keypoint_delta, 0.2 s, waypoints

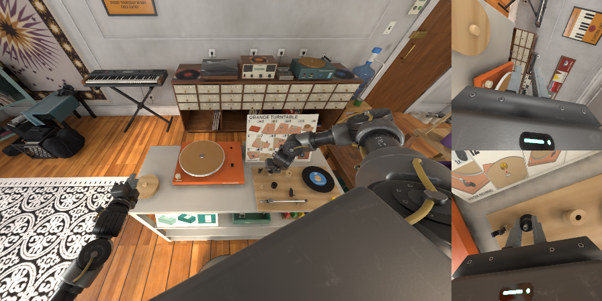R 266 724 493, 3 93 36, 100 0 -9, 21. L -405 584 343, -13 25 96, -4 -97 25, 22. Base. Head -24 49. Camera 790, 0 75 66, 100 0 0

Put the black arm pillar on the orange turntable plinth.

R484450512521500497479500501 L501500500 B500500500
